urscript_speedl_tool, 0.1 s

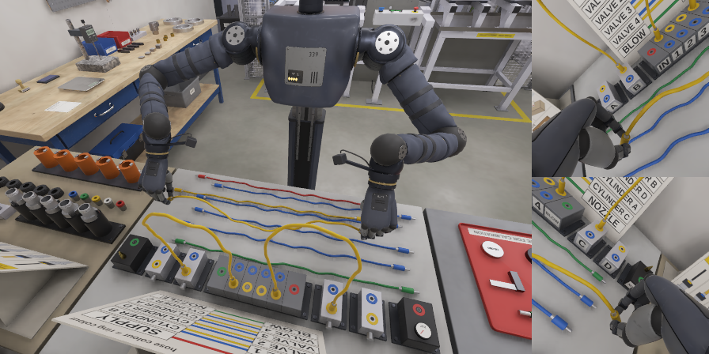R -323 577 515, -1 99 12, -20 11 -97, 1, tips 14 35 124, 16 58 125, 7 45 63, -10 43 56, -22 42 50. L 230 569 372, 8 99 9, 27 -11 96, 1, tips 14 -35 125, 16 -58 126, 7 -45 62, -10 -43 56, -22 -42 51. Base. Camera 674, -3 70 72, 100 4 0

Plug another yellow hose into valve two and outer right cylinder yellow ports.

speedl(in_tool([0.011, 0.061, -0.015, 0.17, 0.61, 0.00]), a=5) # right
rq_move(255) # right
set_thumb([0.000, 0.000, 0.000]) # right
set_index([0.000, 0.000, 0.000]) # right
set_middle([0.000, 0.000, 0.000]) # right
set_ring([0.000, 0.000, 0.000]) # right
set_little([0.000, 0.000, 0.000]) # right
speedl(in_tool([0.046, -0.068, -0.017, -0.17, 0.61, -0.08]), a=5) # left
rq_move(255) # left
set_thumb([0.000, 0.000, 0.000]) # left
set_index([0.000, 0.000, 0.000]) # left
set_middle([0.000, 0.000, 0.000]) # left
set_ring([0.000, 0.000, 0.000]) # left
set_little([0.000, 0.000, 0.000]) # left
set_base([0.000, 0.000, 0.00])
